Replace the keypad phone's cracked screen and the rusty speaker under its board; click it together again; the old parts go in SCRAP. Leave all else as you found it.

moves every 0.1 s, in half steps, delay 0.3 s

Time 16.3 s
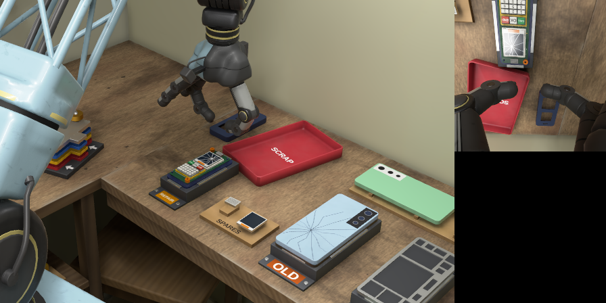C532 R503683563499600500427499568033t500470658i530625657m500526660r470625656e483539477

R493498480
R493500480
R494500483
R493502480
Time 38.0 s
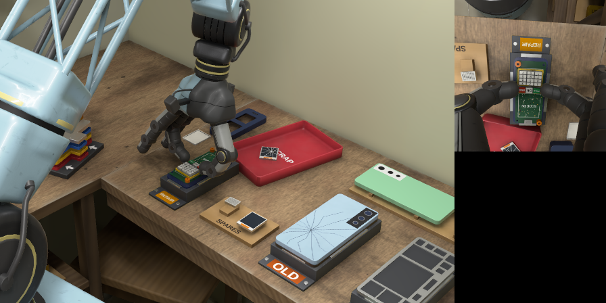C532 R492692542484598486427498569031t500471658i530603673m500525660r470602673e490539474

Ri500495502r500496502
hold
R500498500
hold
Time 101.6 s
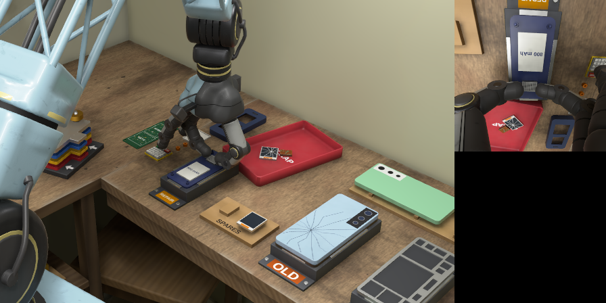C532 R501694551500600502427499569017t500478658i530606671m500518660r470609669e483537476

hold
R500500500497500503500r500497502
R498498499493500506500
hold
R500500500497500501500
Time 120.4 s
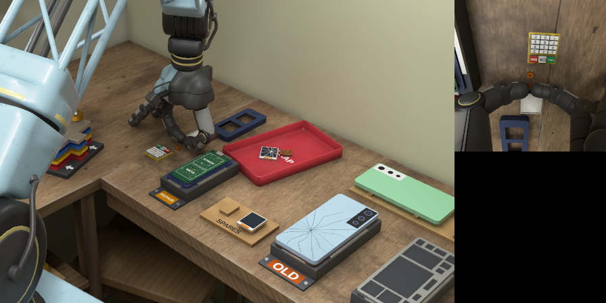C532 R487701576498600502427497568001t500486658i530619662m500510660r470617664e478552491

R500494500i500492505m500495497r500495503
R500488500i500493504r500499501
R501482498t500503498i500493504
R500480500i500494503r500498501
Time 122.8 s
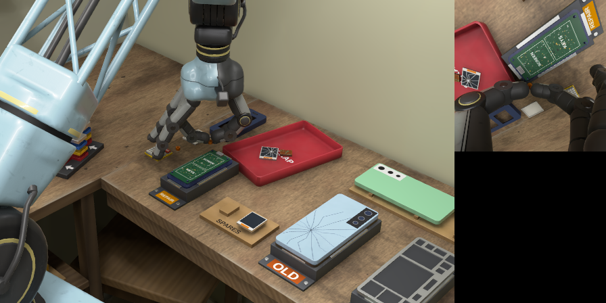C532 R500690558498600500402498481001t500486658i530601673m500510660r470604673e496543473

hold
hold
R500504500
R500508500498500499500
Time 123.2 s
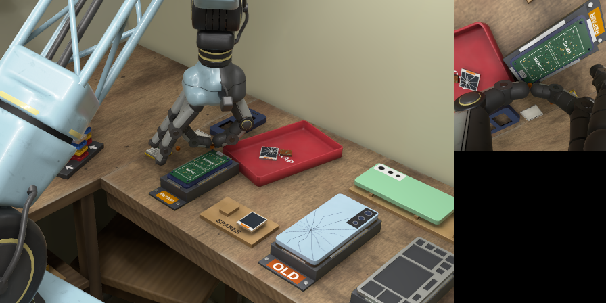C532 R500691558498600500402498480001t500486658i530601673m500510660r470604673e497543473

R501508498
R500506500
hold
R500502500
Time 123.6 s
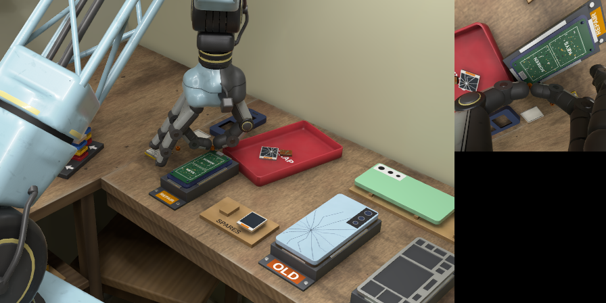C532 R500692558499600499402498480001t500486658i530601673m500510660r470604673e497544473

hold
hold
Rt500502499m500497499r500504498
Rt500500501m500499500r500501500
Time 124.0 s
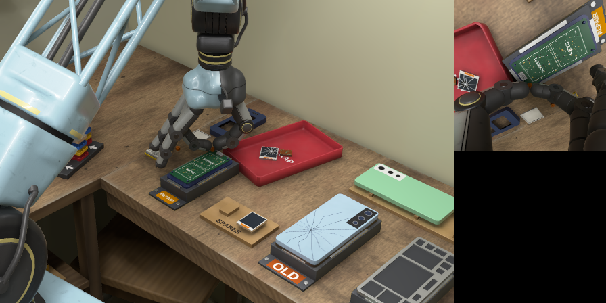C532 R500693558499600499402498480001t500486658i530601673m500510660r470604673e497544474

Rt500499500m500501500
hold
Rt500498500m500502500
Rt500498500i500502499m500503500r500502499
Rt500497500i500512493m500504500r500509494
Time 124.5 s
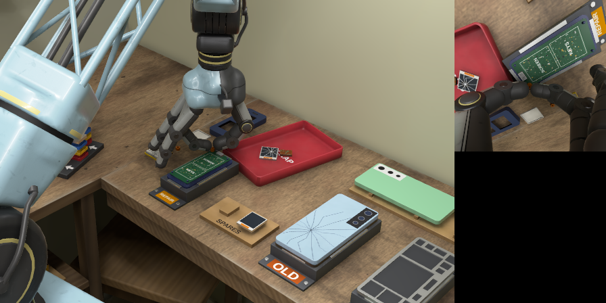C532 R500693558499600499402498480001t500486658i530601673m500511660r470604673e497544474

Ri500516490r500515489
Ri500516489r500511492
Ri500513491r500508494
R500498500i500509493r500509492
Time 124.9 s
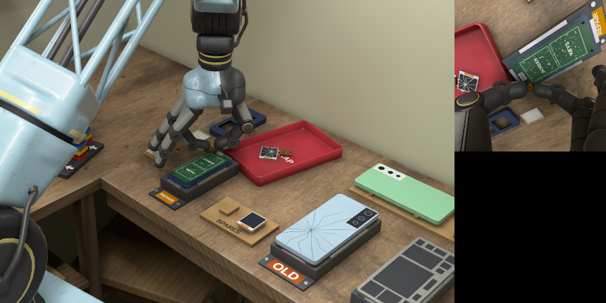C532 R500693558499600499402498480008t500483658i530610668m500514660r470610669e497544474

R500496500i500506495r500508493
R500492500
R500488500
R500488500r500505496
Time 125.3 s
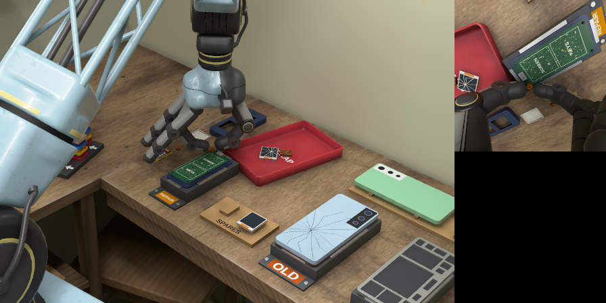C532 R500693558499600499402498480009t500483658i530622659m500515660r470620662e497544474

Rr500505496
hold
Rr500501499
Rr500501499
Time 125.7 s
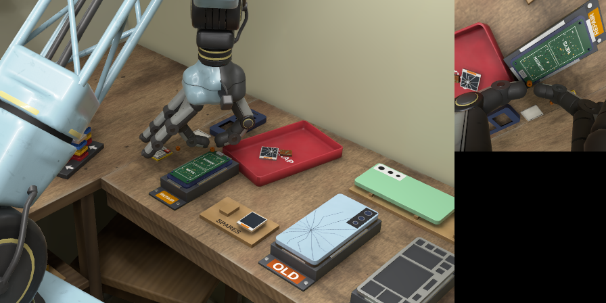C532 R500690558499600499402498480009t500483658i530624657m500515660r470624658e496543473

R506500500501500498500
R518502503500500494500
R523502503501500492500
R516502502502500494500
R511504500501500496500
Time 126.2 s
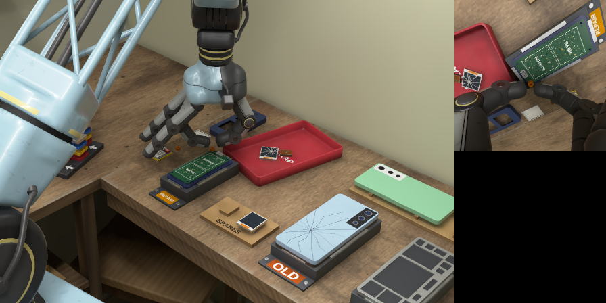C532 R502691558501600499402500480009t500483658i530624657m500515660r470624658e496543473

R504510501
R499516502
R498520499
R501524498m500502502
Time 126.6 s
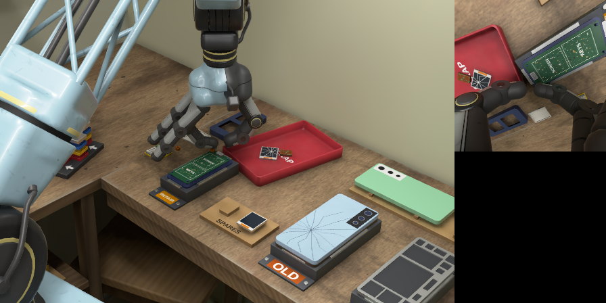C532 R505692559503600500402503480009t500483658i530624657m500515660r470624658e495543474

R502530501
R504530501m500504506
Rm500505508
R504516500m500506511
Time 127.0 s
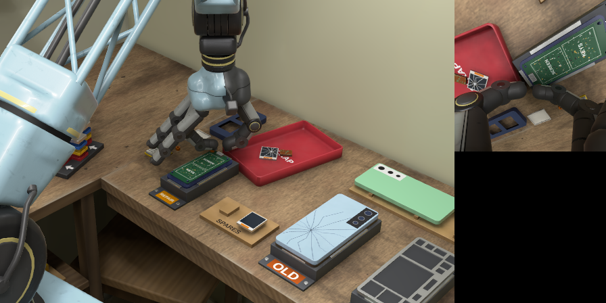C532 R504694558503600501402503480007t500483658i530624657m500513654r470624658e495544475

R504502500m500507512
R504490500m500507512
R503486499m500508510
R492486499499500502500
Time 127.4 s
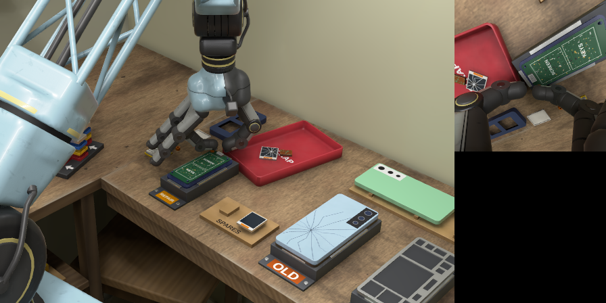C532 R504693559503600501402503480008t500482658i530624657m500513657r470624658e496544475

R476490497499500508500
R474494496499500508500m500502500
R486498497m500496495
R496498499499500502500m500495494
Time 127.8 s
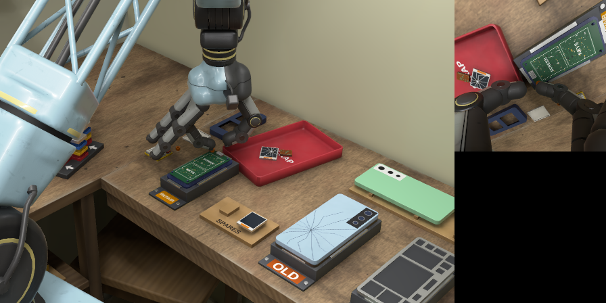C532 R502690558501600500402501480015t500482658i530624657m500520667r470624658e496543473

Rm500496495
hold
hold
R481496514500518500500
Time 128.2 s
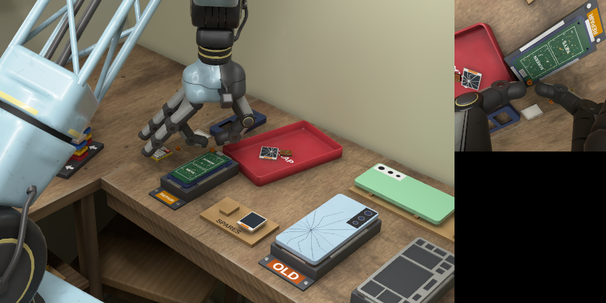C532 R501690558499600499402498480011t500482658i530624657m500516661r470624658e496543472

R467492528500540500500
R458494535500556500500
R461498534499566502500
R463502533499570502500
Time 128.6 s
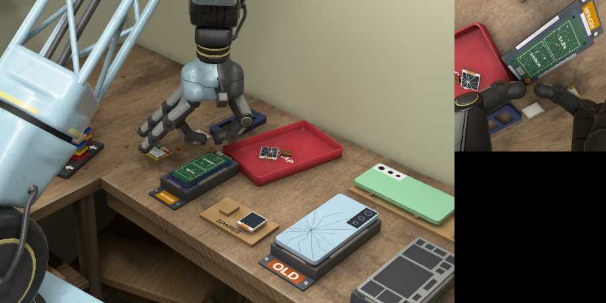C532 R497689561498600500400498494010t500482658i530624657m500516660r470624658e493542475

R462504534502570501500
R461516534502570501500
R462528530502564501500
R477540521500538500500
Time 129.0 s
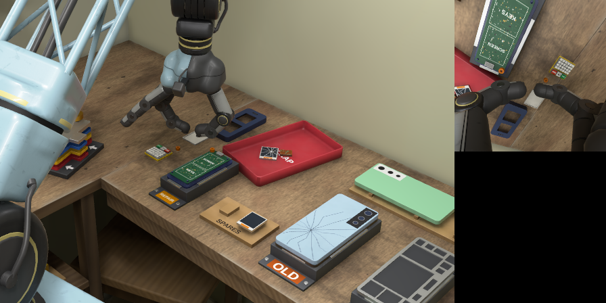C532 R489689568497600501410497543010t500482658i530624657m500516660r470624658e483543481

R490540509500512500500
R500528500
R501512498
hold
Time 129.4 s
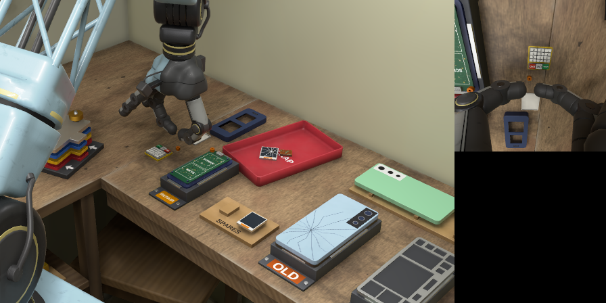C532 R483697572498600502427497569010t500482658i530624657m500516660r470624658e477547488

hold
hold
hold
R497508501
R497514501
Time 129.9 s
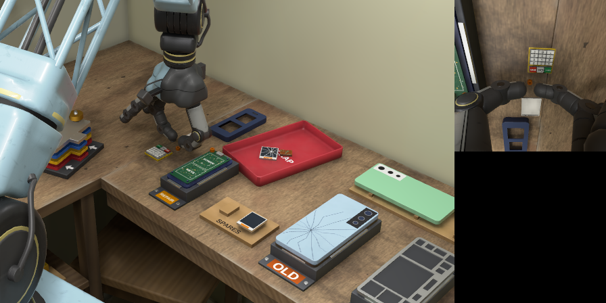C532 R483698572498600502427497568010t500482658i530624657m500516660r470624658e477548488

R500514500
R500508500
R500506500
R500504500
hold
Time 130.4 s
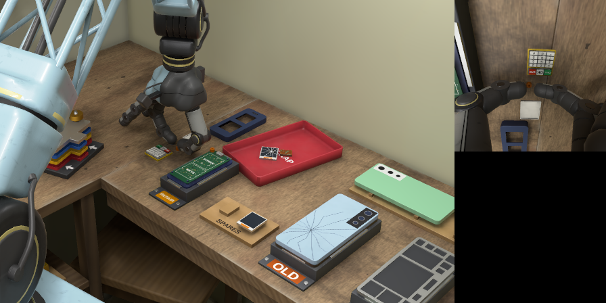C532 R483701572498600502427497568010t500482658i530624657m500516660r470624658e477549490

R501500498
hold
R500500500
Rt500501500m500498500r500501499
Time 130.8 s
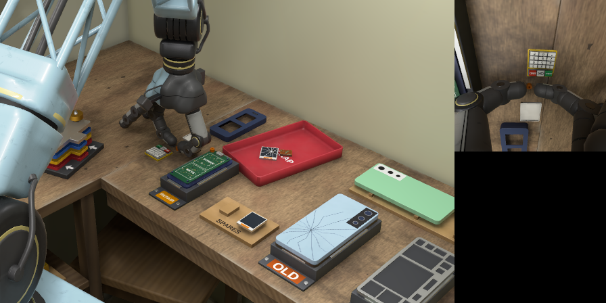C532 R483701572498600502427497568010t500482658i530624657m500516660r470624658e477550490

Rt500505500m500495500
Rm500495500
Rt500505500m500495500
Rt500504500m500495500
Rt500500499m500498499
Rt500502498i500496504m500495497r500499500
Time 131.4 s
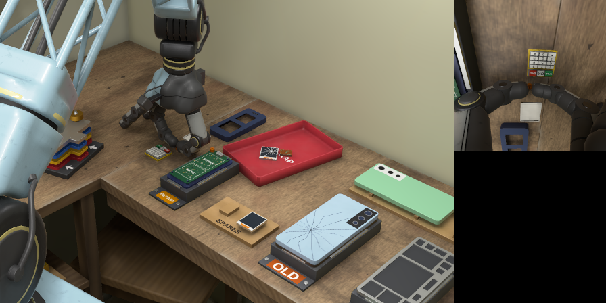C532 R483701572498600502427497568002t500486658i530624657m500512660r470623659e477550490

Rt500502497i500493506m500495496r500495504
Rt500504498i500493506m500494497r500493506
Rt500504498i500492506r500495504
Ri500492506r500497502
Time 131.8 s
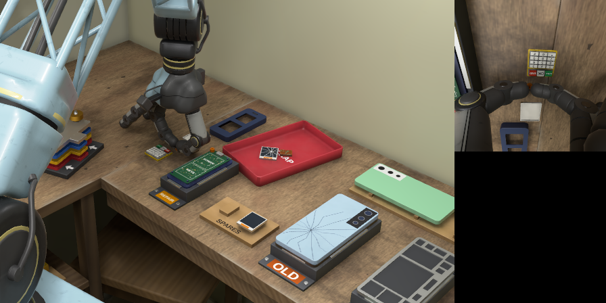C532 R483701572498600502427497568001t500486659i530623658m500511661r470620661e477549490

Ri500492506r500497502
Ri500492505
R500496500i500494504r500496503
R500490500e492492499
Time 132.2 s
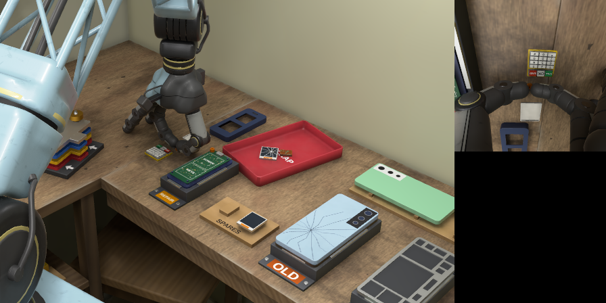C532 R483701572498600502427497568001t500486658i530612667m500511660r470612667e477550490

R500486500i500494503r500497502
R500482500i500496502r500501499
R503480499
R503480499i500496502r500500499
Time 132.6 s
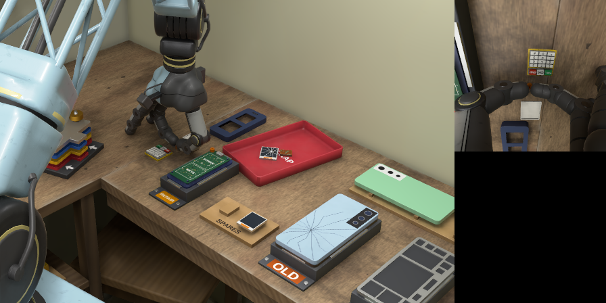C532 R483700572497600502427496568001t500486658i530606671m500511661r470609670e476548489

R500488500r500497502
Rr500495503
Rr500494503
Rr500497502
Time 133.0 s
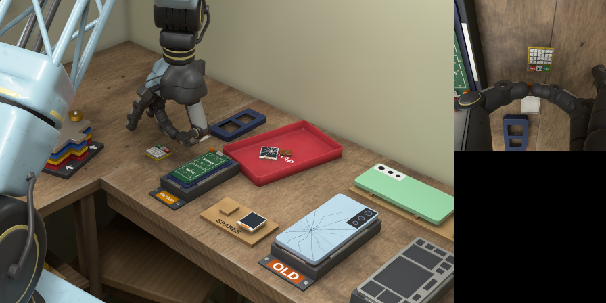C532 R483696572498600502427497568001t500486658i530601673m500511661r470609669e476546488

R501494498r500497501
R501472492r500497502
R502452479r500498501
R507456445r500497501
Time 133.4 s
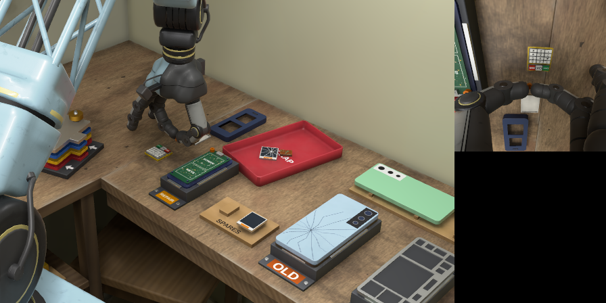C532 R483696572498600502427497568001t500486658i530600674m500511661r470604672e476546488

R514474413
R517488395498502499500
R516496392
R515502394498500499500
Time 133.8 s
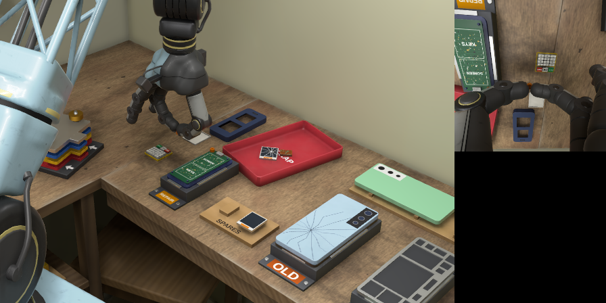C532 R485688561498600503427497568001t500486658i530600674m500511661r470600674e476536478

R517504399
R514512424
R507522451
R502518479
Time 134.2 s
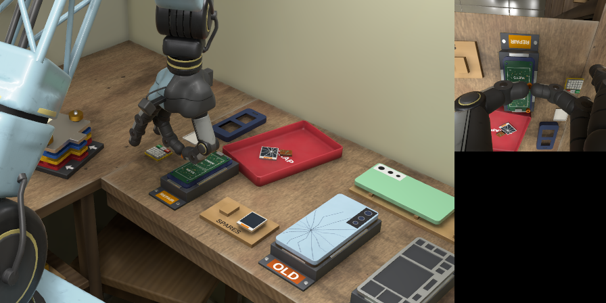C532 R489688539498600503427497569001t500486658i530600674m500511661r470599674e477527467

R500508494498500499500
hold
hold
hold
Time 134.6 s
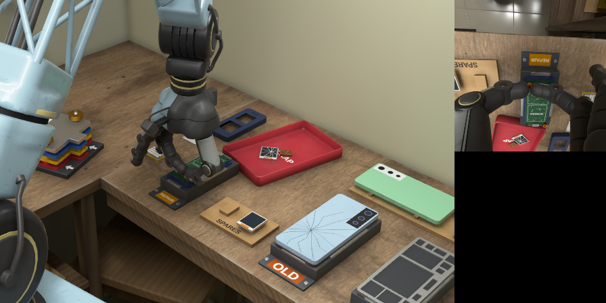C532 R490691532498600502427497569001t500486658i530600674m500511661r470599674e478527465

hold
R502504501
R502508501
R501508498
R501506498
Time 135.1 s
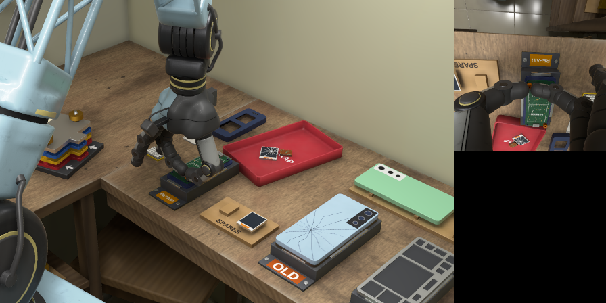C532 R490691532499600502427498569001t500486658i530600674m500511661r470599674e478527466

R500504500
hold
hold
Rt500503498m500496498
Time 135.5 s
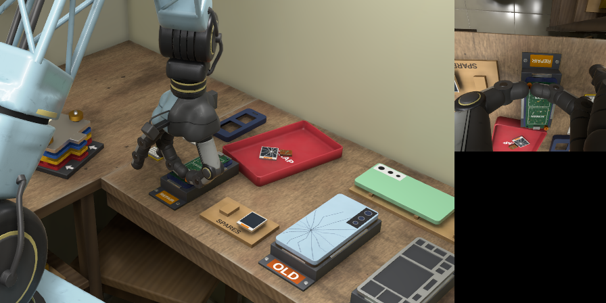C532 R490692532499600502427498569001t500486658i530600674m500511661r470599674e479528466

Rt500501499m500498499
Rt500499500m500501500
hold
Rt500498500m500502500
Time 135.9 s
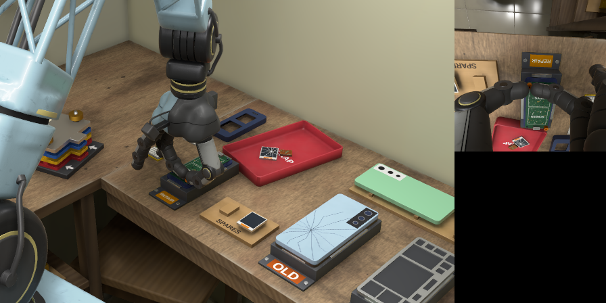C532 R490693532499600502427498569001t500486658i530600674m500511661r470599674e479528467

Rm500502500
Rt500496500i500503498m500504500r500503498
Rt500498500i500513492r500513492
Ri500516490r500519488
Ri500515490r500518489
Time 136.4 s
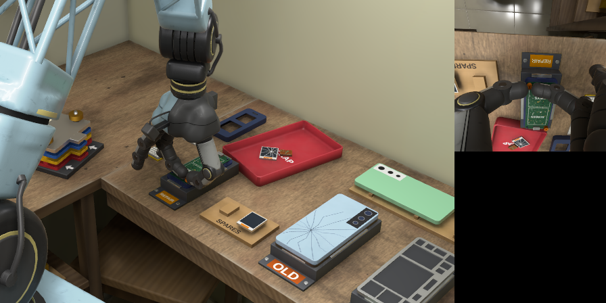C532 R490693532499600502427498569005t500484658i530600674m500512660r470599674e479528467

Ri500512491r500513491
R500496500i500509493r500507494
R500494500i500507495r500503497
R501490498i500504497r500504496
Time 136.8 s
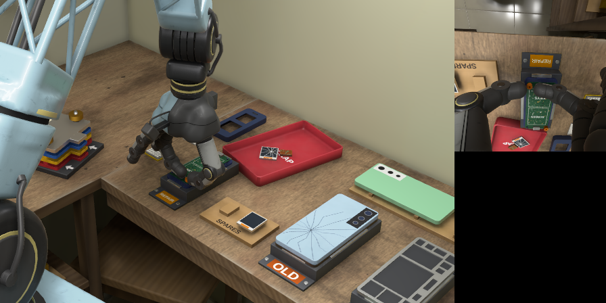C532 R490693532499600502427498569009t500482658i530616664m500515661r470619662e479528467

R501488498t500500499r500503497
hold
Rr500503497
R499500502r500503497
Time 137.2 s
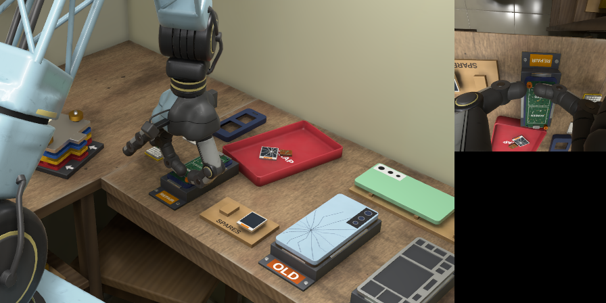C532 R490692532499600502427498569010t500482658i530624657m500515661r470620661e478527466

Rr500503497
R501498498498500499500r500503497
R510500491497500497500r500503497
R516502487495500496500r500504496
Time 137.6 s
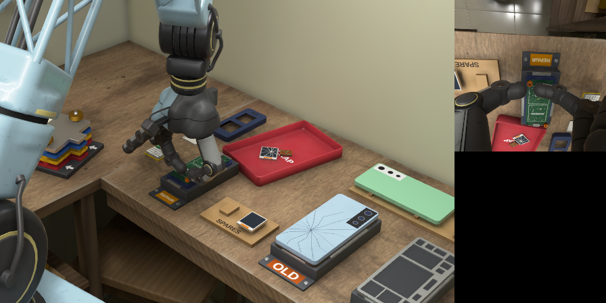C532 R490691532499600502427498569010t500482658i530624657m500515661r470618663e478527465

R514502486495500496500r500505496
R508504490495500496500r500506495
R502508494
R501514498r500505496
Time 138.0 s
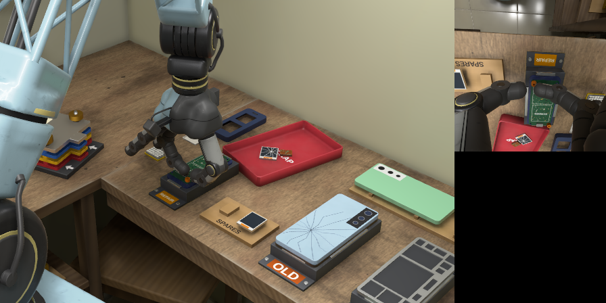C532 R492691531500600500427501569010t500482658i530624657m500515661r470616665e477527466

R500518500r500505496
R500522500r500505496
R501526498m500502502r500503497
R503530497m500504504
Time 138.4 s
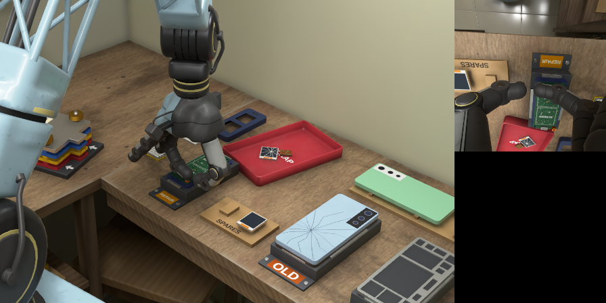C532 R493692530502600498427503569008t500482658i530624657m500514659r470620661e477528468

R504528495m500505507
R504522495m500506510
R505506493m500507513
R504492495m500508514
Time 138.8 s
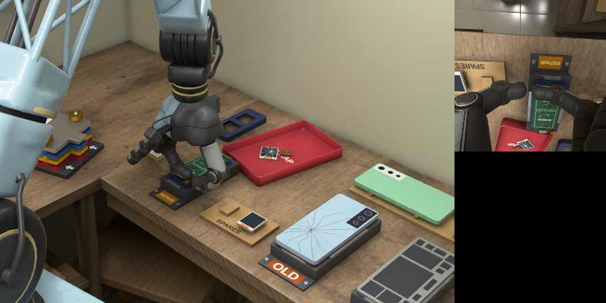C532 R492694530502600498427502568006t500482657i530624657m500512652r470624658e477529469

R503488497m500509512
R500486500m500508509
R489488511503500503500
R479492520508500507500m500505503
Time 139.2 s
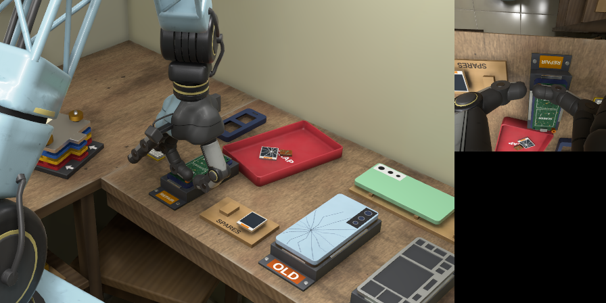C532 R493692529502600498427503568008t500482657i530624657m500514661r470624657e477527467

R486496514m500502499
Rm500496495
R499500502m500495494
Rm500495495
